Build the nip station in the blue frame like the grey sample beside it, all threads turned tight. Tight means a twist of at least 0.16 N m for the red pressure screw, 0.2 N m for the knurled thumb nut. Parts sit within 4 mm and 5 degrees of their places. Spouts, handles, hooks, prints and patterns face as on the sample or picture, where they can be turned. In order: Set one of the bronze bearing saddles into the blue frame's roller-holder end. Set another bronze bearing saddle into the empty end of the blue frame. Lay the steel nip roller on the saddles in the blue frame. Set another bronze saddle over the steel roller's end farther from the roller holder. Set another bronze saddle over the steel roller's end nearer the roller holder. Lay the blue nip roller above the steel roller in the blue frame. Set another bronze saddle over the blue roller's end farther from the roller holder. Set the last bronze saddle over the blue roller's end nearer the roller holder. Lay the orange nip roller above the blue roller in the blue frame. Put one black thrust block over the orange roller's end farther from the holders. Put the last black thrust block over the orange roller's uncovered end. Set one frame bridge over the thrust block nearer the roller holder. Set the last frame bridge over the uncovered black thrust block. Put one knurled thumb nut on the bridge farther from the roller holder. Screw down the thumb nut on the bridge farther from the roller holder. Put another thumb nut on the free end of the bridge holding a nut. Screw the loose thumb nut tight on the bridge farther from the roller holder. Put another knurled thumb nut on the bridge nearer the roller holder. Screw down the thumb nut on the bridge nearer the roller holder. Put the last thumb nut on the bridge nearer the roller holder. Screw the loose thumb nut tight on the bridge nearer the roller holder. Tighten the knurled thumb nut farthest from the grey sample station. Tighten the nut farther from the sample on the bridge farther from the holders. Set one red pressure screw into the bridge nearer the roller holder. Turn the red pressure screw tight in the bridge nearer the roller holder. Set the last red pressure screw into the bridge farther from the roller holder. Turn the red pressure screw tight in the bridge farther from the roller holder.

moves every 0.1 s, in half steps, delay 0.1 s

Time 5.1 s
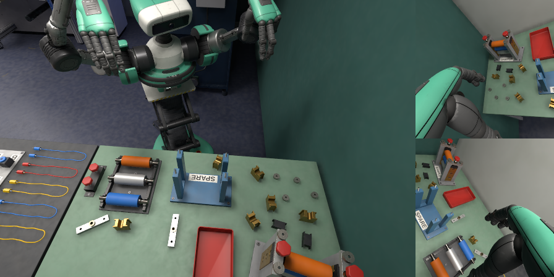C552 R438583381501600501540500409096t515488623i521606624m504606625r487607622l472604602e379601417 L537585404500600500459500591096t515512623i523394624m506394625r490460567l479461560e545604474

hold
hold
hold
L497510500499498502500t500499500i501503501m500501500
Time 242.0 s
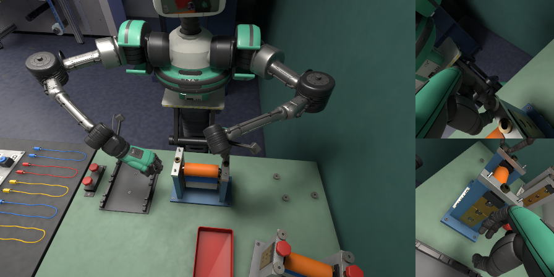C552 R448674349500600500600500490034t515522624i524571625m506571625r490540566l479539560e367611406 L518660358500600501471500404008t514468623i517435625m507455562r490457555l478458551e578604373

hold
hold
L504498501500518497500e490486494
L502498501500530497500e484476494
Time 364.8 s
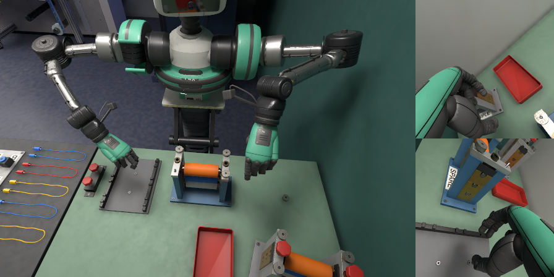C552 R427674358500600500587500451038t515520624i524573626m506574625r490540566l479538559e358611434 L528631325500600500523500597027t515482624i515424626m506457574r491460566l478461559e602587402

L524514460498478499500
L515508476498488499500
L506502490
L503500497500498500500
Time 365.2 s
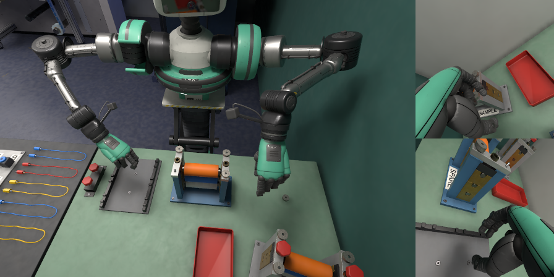C552 R427674358500600500587500451038t515520624i524573626m506574625r490540566l479538559e358611434 L534635316500600500506500600027t515482624i515424626m506457574r491460566l478461559e600587399

hold
hold
hold
L504498501498500499500
L517494502500500497500
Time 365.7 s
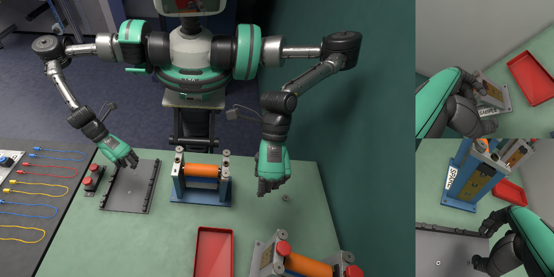C552 R427674358500600500587500451038t515520624i524573626m506574625r490540566l479538559e358611434 L535635316500600500505500600027t515482624i515424626m506457574r491460566l478461559e600587398

L536488502500498494500
L556484503501498493500e516500527
L574480506501498493500e520498538
L587478512501498490500e525506545
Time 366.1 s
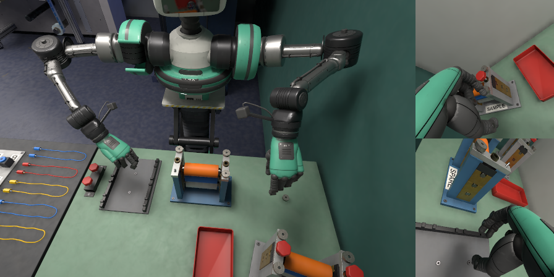C552 R427674358500600500587500451038t515520624i524573626m506574625r490540566l479538559e358611434 L542633316504600500504500600027t515482624i515424626m506457574r491460566l478461559e602587402

L594478520504500490500e528514550
L597482526505502491500e526520552
L594486529505504494500e526528552
L586494535507508498500e525538551
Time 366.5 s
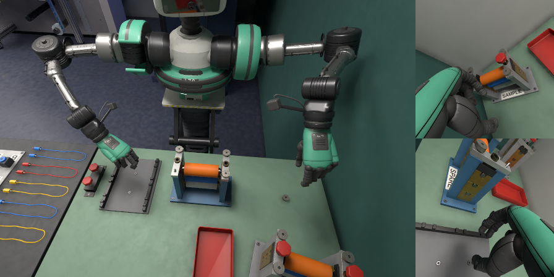C552 R427674358500600500587500451038t515520624i524573626m506574625r490540566l479538559e358611434 L565628320511599502504498600027t515482624i515424626m506457574r491460566l478461559e608590413

L576502537508512499500e522546545
L561510537509518502500e518558537
L542514534508524507500e511560528
L523520528506528508500e507560517
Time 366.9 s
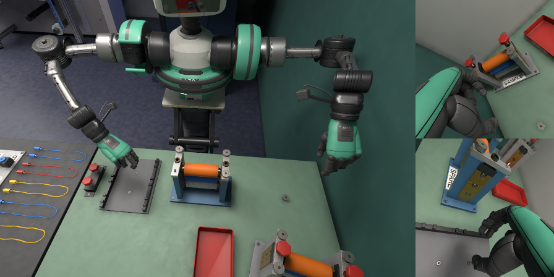C552 R427674358500600500587500451038t515520624i524573626m506574625r490540566l479538559e358611434 L580629328510599506515492599027t515482624i515424626m506457574r491460566l478461559e613601423

Re500498500 L503522521503534508500e502562504
L488522514502538510500e498562496
L475516508501538508500e493556481
L468514504498538506500e490550475
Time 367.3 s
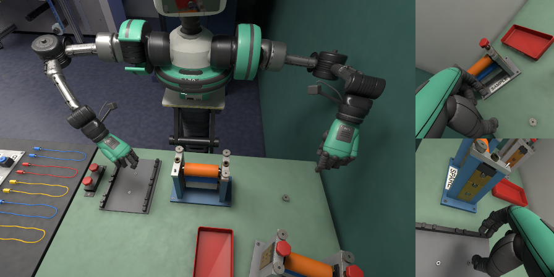C552 R427674358500600500587500451038t515520624i524573626m506574625r490540566l479538559e358611434 L580633332504600507541492591027t515482624i515424626m506457574r491460566l478461559e614615424

L462510501495538506500e490542478
L462504499495536506500e488534474
L464502498495530506500e488528474
L469500497495524503500e490520478
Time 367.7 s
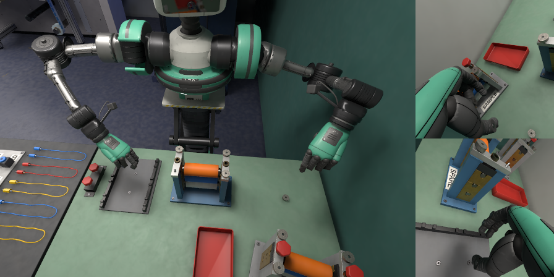C552 R427674358500600500587500451038t515520624i524573626m506574625r490540566l479538559e358611434 L572635332501600503565497576027t515482624i515424626m506457574r491460566l478461559e611625419

L479500497496518502500e492516485
L489498498
L496500499499502502500
hold
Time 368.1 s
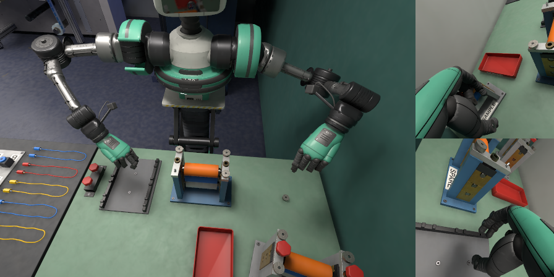C552 R427674358500600500587500451038t515520624i524573626m506574625r490540566l479538559e358611434 L568635332500600500572500569027t515482624i515424626m506457574r491460566l478461559e610628415

hold
L502510501500502500500
L505524504500504500500
L510546506500506500500
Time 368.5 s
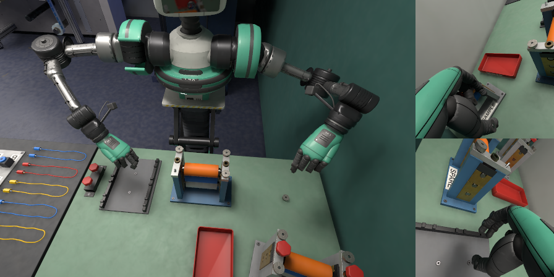C552 R427674358500600500587500451038t515520624i524573626m506574625r490540566l479538559e358611434 L568637332500600500573500568027t515482624i515424626m506457574r491460566l478461559e610629416

L516568509500508500500
L521588510500512500500
L525598511501514498500
L524602512501514498500
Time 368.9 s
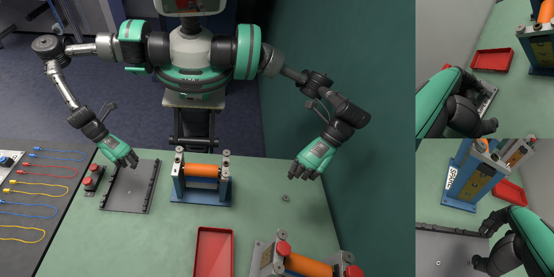C552 R427674358500600500587500451038t515520624i524573626m506574625r490540566l479538559e358611434 L572653334500600500578500562027t515482624i515424626m506457574r491460566l478461559e609636421

L522602511500514500500
L522602511500514500500
L522600511500514500500
L521602513498514499500
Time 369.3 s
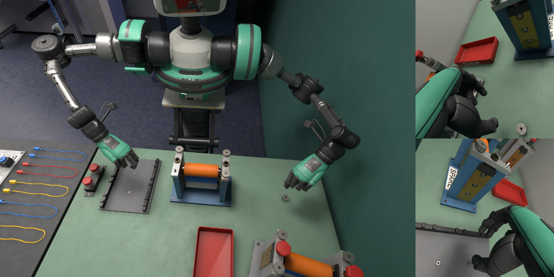C552 R427674358500600500587500451038t515520624i524573626m506574625r490540566l479538559e358611434 L577675336500600500584500554027t515482624i515424626m506457574r491460566l478461559e605645426

L521600513498514499500
L519590511501512498500
L516576509501510498500
L510554506500508500500
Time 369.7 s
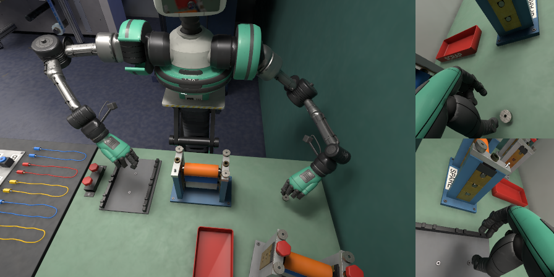C552 R427674358500600500587500451038t515520624i524573626m506574625r490540566l479538559e358611434 L582696338500600500589500545027t515482624i515424626m506457574r491460566l478461559e602651429

L506532502
L502514501498502499500
hold
L500498500500500500500
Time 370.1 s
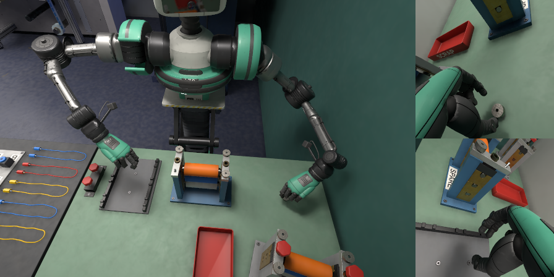C552 R427674358500600500587500451038t515520624i524573626m506574625r490540566l479538559e358611434 L583702339500600500591500542027t515482624i515424626m506457574r491460566l478461559e601653429

hold
L500500500
L502510501
L504520501
L504530501
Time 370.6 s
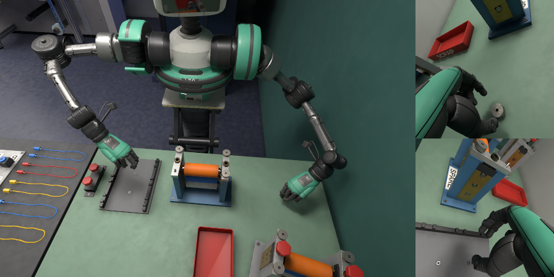C552 R427674358500600500587500451038t515520624i524573626m506574625r490540566l479538559e358611434 L583703339500600500591500542027t515482624i515424626m506457574r491460566l478461559e600653429

L503538500t500497500i500504500
L500536500t500496500r500500499
L499526502t501492499i501508499m500500498r500500498l501500499
Lt500499500i500502500m500499500r499500500l500500501
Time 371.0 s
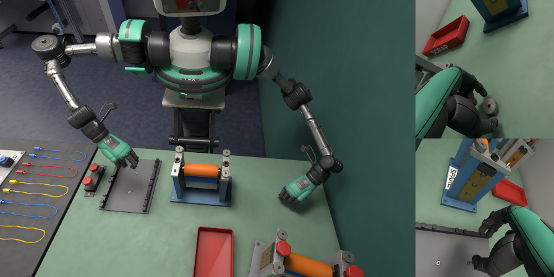C552 R427674358500600500587500451038t515520624i524573626m506574625r490540566l479538559e358611434 L584710339500600500591500542024t515481624i515426626m506457574r491460566l478461559e599656428

L500502500i500499500l500500501
Lr500500501l500500501
L500500500t500496500i500506500m500500501
Lt500489500i500511500
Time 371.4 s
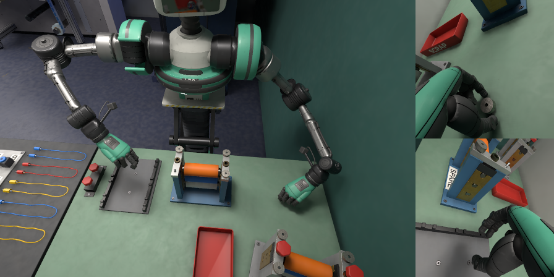C552 R427674358500600500587500451038t515520624i524573626m506574625r490540566l479538559e358611434 L584712339500600500591500542022t515479624i515428626m506456574r490460566l478461560e598656428

Lt500496499i500504499
Lt501492499i501508498m500500498r500500498l500500498
Lt501489497i501511496m500500497r500500497l501500497
Li501510497
